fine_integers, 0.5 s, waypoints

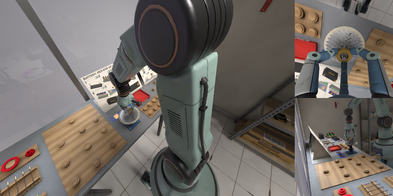R 349 -61 146, -1 -1 -100, 28 96 -1, 36, tips 0 -25 146, 24 13 146, -22 14 146. Base. Camera 22 149 673, 42 -52 -74, -77 -63 0
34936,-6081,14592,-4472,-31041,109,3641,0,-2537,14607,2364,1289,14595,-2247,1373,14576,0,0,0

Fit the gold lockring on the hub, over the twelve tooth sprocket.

34985,-6059,14604,-19498,-24631,46,2211,0,-1721,14300,1275,860,14195,-1206,724,14190,-8,2,0
